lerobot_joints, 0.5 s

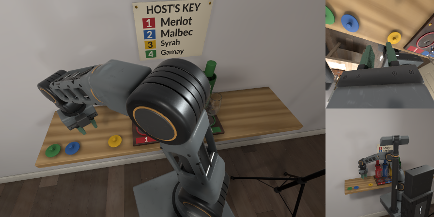R joints -41 15 100 0 65 22, 389 285 128, 0 -1 -100, 33 -94 1, 32. Torso joints 369. Base. Camera 12 139 592, 59 -23 -77, -36 -93 0
{"j1.pos": -41.0, "j2.pos": 15.0, "j3.pos": 100.0, "j4.pos": -0.3, "j5.pos": 65.4, "j6.pos": 21.9, "grip.pos": 34, "t1.pos": 368.8, "forward.pos": 0.0, "left.pos": 0.0, "turn_left.pos": 0.0}

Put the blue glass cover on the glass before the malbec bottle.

{"j1.pos": -48.3, "j2.pos": 30.0, "j3.pos": 87.0, "j4.pos": 0.2, "j5.pos": 63.2, "j6.pos": 20.4, "grip.pos": 34, "t1.pos": 368.8, "forward.pos": 0.0, "left.pos": 0.0, "turn_left.pos": 0.0}
